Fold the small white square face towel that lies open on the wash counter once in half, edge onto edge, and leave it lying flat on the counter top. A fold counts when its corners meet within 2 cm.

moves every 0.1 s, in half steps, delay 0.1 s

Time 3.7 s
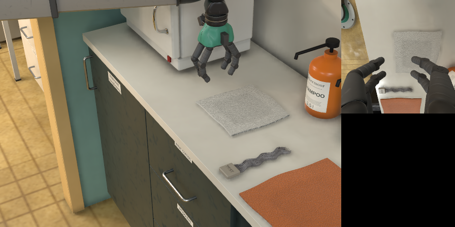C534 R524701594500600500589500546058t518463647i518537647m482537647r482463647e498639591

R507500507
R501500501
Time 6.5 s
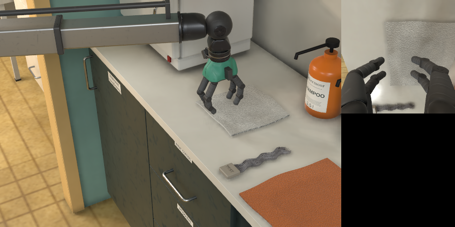C534 R527725590505600503588494547058t518463647i518537647m482537647r482463647e499664587

hold
R500502500
R500512500e500512500
R500526500e500526500
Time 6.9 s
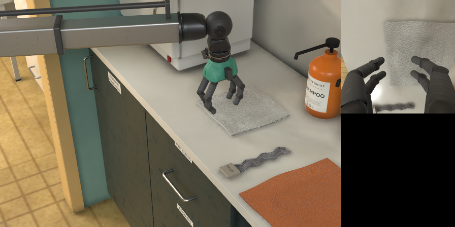C534 R527725590505600503588494547058t518463647i518537647m482537647r482463647e499664587

R500538500e500538500
R500542500e500540500
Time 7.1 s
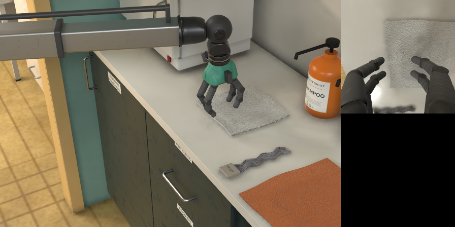C534 R527729590505600503588494547058t518463647i518537647m482537647r482463647e499666587

R500532500e500534500
R500516500e500516500
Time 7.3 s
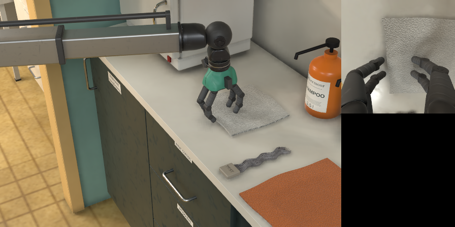C534 R527733590505600503588494547058t518463647i518537647m482537647r482463647e499671587

Rt500499500
Rr500498501
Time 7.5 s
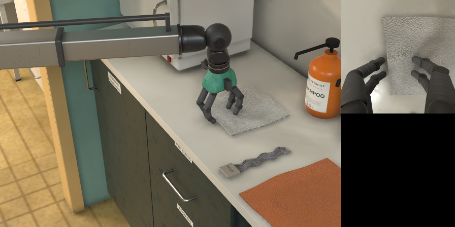C534 R527734590505600502588495547058t518464646i518538647m482538647r482464646e500673587

Rt500498500
R503504500t500498501i500499500m500499500r500497502
Rt500497501
R503502500
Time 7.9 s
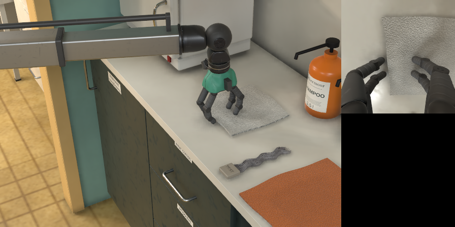C534 R527734590504600502588495547058t518464646i518538647m482538647r482464646e500673587

R503500500
Rr500496502
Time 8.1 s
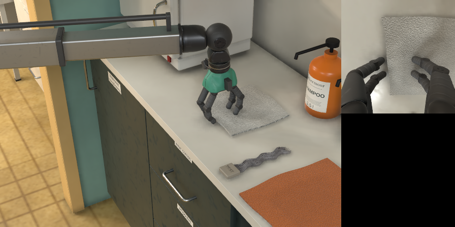C534 R527734590504600502588495547059t518463647i518538647m482538647r482463646e500673587

Rt500498500r500497501
hold
Rt500501500r500496501
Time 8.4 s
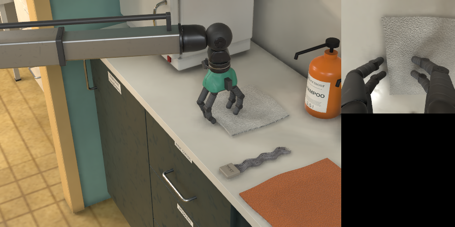C534 R527734590504600502588495547061t518461647i518537647m482537647r482463647e500673587

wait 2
R501500499
hold
R500498500r500496501
Rm500501500
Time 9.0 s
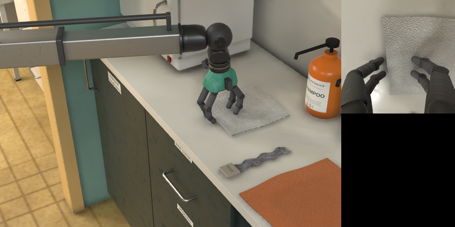C534 R527734590505600502588495547059t518462647i518537647m482537647r482463647e500672587

hold
hold
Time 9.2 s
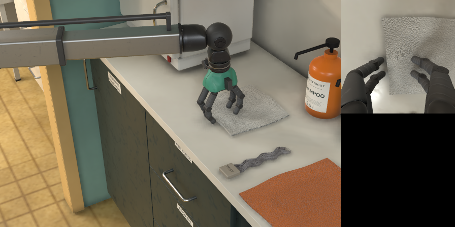C534 R527733590505600503588495547059t518462647i518537647m482537647r482461647e499672587

Rt500506500i500495500m500495500r500504500
Rr500505499
Ri500495500m500495500
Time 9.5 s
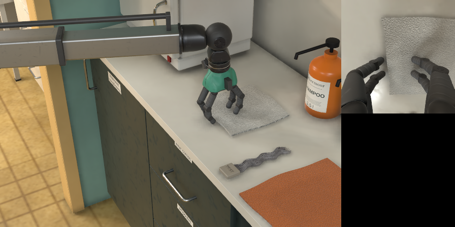C534 R527733590505600503588495547058t518463647i518537647m482537647r482461647e499672587

Rt500506499i500495500m500495500r500505499
Rt500506500i500495500m500495500r500505500
